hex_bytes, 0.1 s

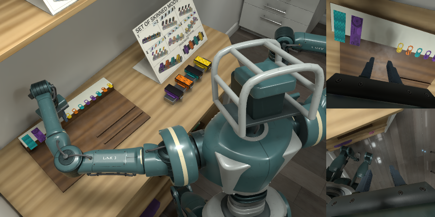R 398 872 791, 0 100 0, 69 0 72, 50. L -453 972 664, 0 100 1, 67 -1 74, 36. Base. Camera 1876, -2 80 60, 100 3 0

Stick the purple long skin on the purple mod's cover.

8008008008008008008C785F6F281B807800815ACE800800800
